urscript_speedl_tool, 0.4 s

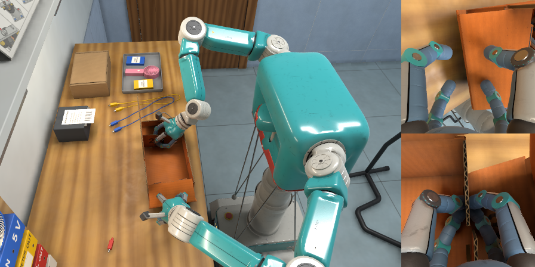R -134 931 776, -71 70 -10, 39 51 77, 3, tips 0 -8 118, 7 0 118, 0 8 118, -9 0 119. L -65 887 485, -25 73 63, -70 -59 41, 52, tips 0 33 123, 33 0 123, 0 -33 123, -32 0 123. Base. Camera 958, 2 75 66, 100 -3 0

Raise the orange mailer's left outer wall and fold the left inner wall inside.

speedl(in_tool([0.000, 0.000, 0.000, 0.00, 0.00, 0.00]), a=5) # right
rq_move(255) # right
set_thumb([0.000, 0.000, 0.000]) # right
set_index([0.000, 0.000, 0.000]) # right
set_middle([0.000, 0.000, 0.000]) # right
set_ring([0.000, 0.000, 0.000]) # right
speedl(in_tool([-0.082, 0.050, 0.035, -0.19, 0.03, 0.09]), a=5) # left
rq_move(130) # left
set_thumb([0.000, 0.011, 0.000]) # left
set_index([0.011, 0.000, 0.000]) # left
set_middle([0.000, -0.011, 0.000]) # left
set_ring([-0.019, 0.000, -0.001]) # left
set_base([0.000, 0.000, 0.000])
